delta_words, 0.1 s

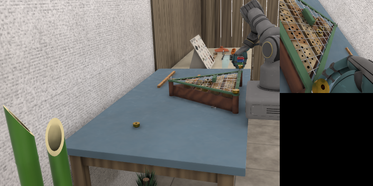R 540 371 1642, 2 100 -2, -100 2 0, 21, tips 13 21 104, 21 55 106, 6 55 105. Base. Camera 491, -2 28 96, 100 8 0

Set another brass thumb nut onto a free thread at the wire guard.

R right 1 down 7 close 15t503521493i497486496m500492497
